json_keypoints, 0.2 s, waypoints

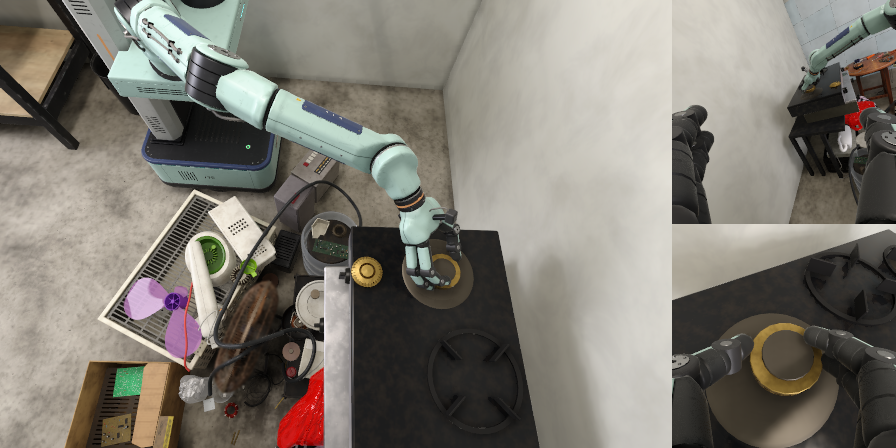R 799 -777 759, 56 -52 -64, -60 -79 12, 61, tips 0 -43 177, 15 29 176, -15 51 178. L 557 37 1011, 39 -92 -7, -86 -34 -38, 152, tips 0 92 177, 15 -91 178, -15 -91 178. Camera 533 -1012 1481, 2 41 -91, 100 5 5
{"right": {"points": [732.2, -715.0, 836.5, 823.6, -745.4, 754.4, 775.4, -809.4, 764.1], "thumb": [0.0, -43.3, 176.6], "index": [15.2, 29.4, 176.2], "middle": [-15.2, 50.6, 178.5]}, "left": {"points": [510.0, 146.8, 1019.8, 482.9, 7.6, 978.4, 631.0, 65.8, 1044.5], "thumb": [0.0, 92.1, 176.6], "index": [15.2, -90.6, 178.0], "middle": [-15.2, -90.6, 178.0]}}

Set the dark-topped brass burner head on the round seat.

{"right": {"points": [736.1, -708.1, 832.4, 822.9, -744.3, 751.1, 783.7, -796.4, 759.0], "thumb": [0.0, -31.3, 174.6], "index": [15.2, 30.9, 176.5], "middle": [-15.2, 31.6, 176.5]}, "left": {"points": [509.9, 147.4, 1019.8, 482.8, 8.2, 978.4, 630.9, 66.3, 1044.4]}}
